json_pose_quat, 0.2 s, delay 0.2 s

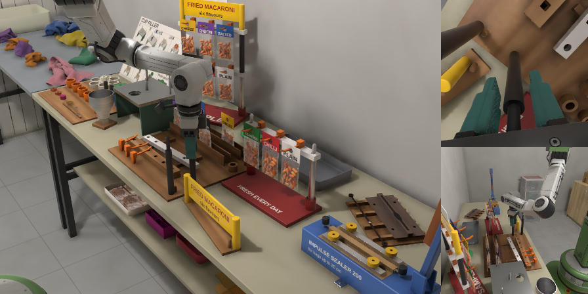R 595 -46 125, 0 0 -100, 49 87 0, 36. Base. Camera 41 -1386 882, 39 80 -46, 90 -44 -2
{"arm": {"position": [0.595, -0.046, 0.125], "rotation": [0.000, 0.253, 0.967, -0.002], "gripper": 0.036}, "base": [0.000, 0.000, 0.000]}

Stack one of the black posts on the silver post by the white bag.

{"arm": {"position": [0.595, -0.047, 0.125], "rotation": [0.001, 0.253, 0.967, -0.002], "gripper": 0.000}}
